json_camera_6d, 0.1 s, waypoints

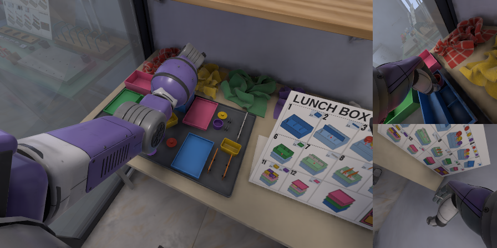R 327 174 225, -9 100 -4, 68 9 73, 46, tips 15 16 124, 21 78 125, 4 78 125, -12 79 122. L -68 -147 746, -1 58 82, 82 47 -32, 0, tips 16 -39 125, 17 -51 125, 7 -45 63, -10 -43 56. Base. Head 24 54. Camera 566, 0 -59 -81
{"right": {"position": [0.327, 0.174, 0.225], "rotation": [-0.727, -0.039, 0.686, 0.681, 0.088, 0.727], "gripper": 0.046, "thumb": [0.015, 0.016, 0.124], "index": [0.021, 0.078, 0.125], "middle": [0.004, 0.078, 0.125], "ring": [-0.012, 0.079, 0.122]}, "left": {"position": [-0.068, -0.147, 0.746], "rotation": [0.567, -0.669, 0.481, 0.824, 0.466, -0.323], "gripper": 0.000, "thumb": [0.016, -0.039, 0.125], "index": [0.017, -0.051, 0.125], "middle": [0.007, -0.045, 0.063], "ring": [-0.010, -0.043, 0.056]}, "base": [0.000, 0.000, 0.000], "head": [0.419, 0.943]}

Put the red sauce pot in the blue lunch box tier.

{"right": {"position": [0.327, 0.174, 0.226], "rotation": [-0.727, -0.041, 0.686, 0.681, 0.087, 0.727], "gripper": 0.046, "thumb": [0.015, 0.017, 0.124], "index": [0.021, 0.078, 0.125], "middle": [0.004, 0.077, 0.124], "ring": [-0.012, 0.079, 0.122]}, "left": {"position": [-0.066, -0.138, 0.757], "rotation": [0.566, -0.671, 0.479, 0.824, 0.466, -0.322], "gripper": 0.000, "thumb": [0.019, -0.053, 0.120], "index": [0.019, -0.040, 0.121], "middle": [0.007, -0.044, 0.063], "ring": [-0.010, -0.043, 0.056]}, "base": [0.000, 0.000, 0.000], "head": [0.419, 0.929]}
